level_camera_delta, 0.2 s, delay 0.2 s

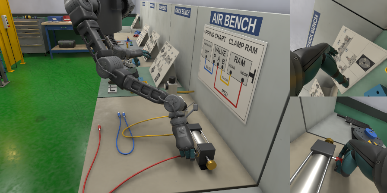R 185 565 612, 25 97 1, 0 1 -100, 1, tips 17 34 106, 19 57 108, 7 44 63, -10 42 56. L -8 423 1473, 47 71 52, -82 57 -4, 96, tips 15 12 123, 21 -106 124, 4 -106 125, -13 -107 122. Base. Camera 1445, 0 44 90, 100 -1 0

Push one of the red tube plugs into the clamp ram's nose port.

R505499501500500500499t505521487i505477483m500501500r500501500 L500500500 B500500500
